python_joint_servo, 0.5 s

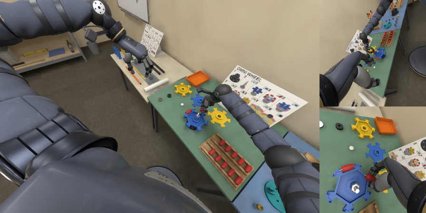R joints 58 14 -66 70 44 -75 38, 604 -34 937, -29 -3 -96, 93 21 -29, 19, tips 15 30 124, 24 63 125, 6 63 126, -10 43 56, -22 41 51. L joints -17 109 23 112 138 -63 -51, 421 299 1230, 0 0 -100, -31 95 0, 49, tips 15 -15 124, 24 -79 126, 6 -79 125, -10 -41 66, -22 -40 59. Torso joints 821. Base. Camera 114 34 1522, 51 28 -81, 47 -88 0
right.servo_j([1.004, 0.238, -1.148, 1.219, 0.773, -1.311, 0.668])
right.gripper.move(0.019)
right.move_thumb(0.015, 0.030, 0.124)
right.move_index(0.024, 0.063, 0.125)
right.move_middle(0.006, 0.063, 0.126)
right.move_ring(-0.010, 0.043, 0.056)
right.move_little(-0.022, 0.041, 0.051)
left.servo_j([-0.288, 1.910, 0.404, 1.953, 2.401, -1.091, -0.897])
left.gripper.move(0.049)
left.move_thumb(0.015, -0.015, 0.124)
left.move_index(0.024, -0.079, 0.126)
left.move_middle(0.006, -0.079, 0.125)
left.move_ring(-0.010, -0.041, 0.066)
left.move_little(-0.022, -0.040, 0.059)
torso.move(0.821)
base.move(0.000, 0.000, 0.000)

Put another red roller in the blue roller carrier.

right.servo_j([1.014, 0.073, -1.161, 0.945, 0.708, -1.273, 0.748])
right.gripper.move(0.004)
right.move_thumb(0.016, 0.044, 0.120)
right.move_index(0.023, 0.056, 0.123)
right.move_middle(0.006, 0.056, 0.122)
right.move_ring(-0.010, 0.042, 0.056)
right.move_little(-0.021, 0.041, 0.051)
left.gripper.move(0.050)
left.move_thumb(0.015, -0.015, 0.125)
left.move_middle(0.006, -0.080, 0.125)
left.move_little(-0.021, -0.039, 0.059)
